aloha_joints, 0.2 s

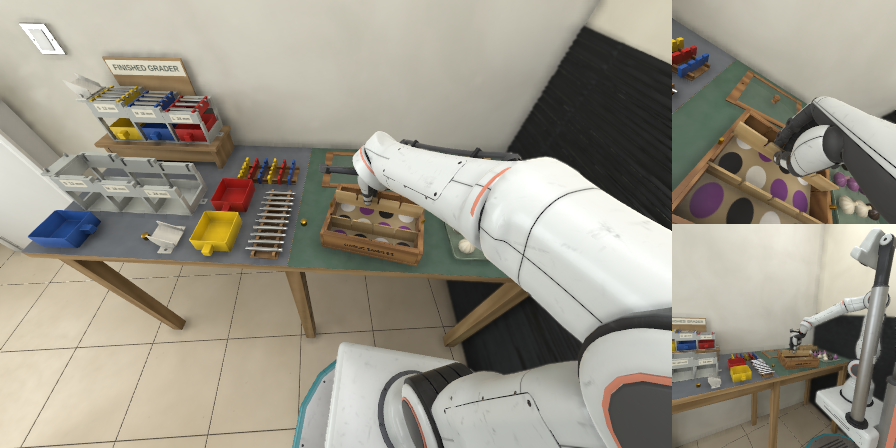R joints -24 -9 126 -48 35 48, 552 156 99, 9 -1 -100, 99 -8 9, 0, tips 22 57 176, 34 76 178, 10 76 177, -15 61 79, -32 60 72. Torso joints 373. Base. Camera 16 169 614, 63 10 -77, 16 -99 0
[-0.411, -0.163, 2.206, -0.837, 0.608, 0.834, 0.00, 0.022, 0.057, 0.176, 0.034, 0.076, 0.178, 0.010, 0.076, 0.177, -0.015, 0.061, 0.079, -0.032, 0.060, 0.072, 0.373, 0.000, 0.000, 0.000]

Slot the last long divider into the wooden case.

[-0.422, -0.144, 2.217, -0.886, 0.598, 0.889, 0.00, 0.025, 0.084, 0.165, 0.031, 0.062, 0.172, 0.008, 0.065, 0.172, -0.014, 0.061, 0.079, -0.031, 0.060, 0.072, 0.373, 0.000, 0.000, 0.000]
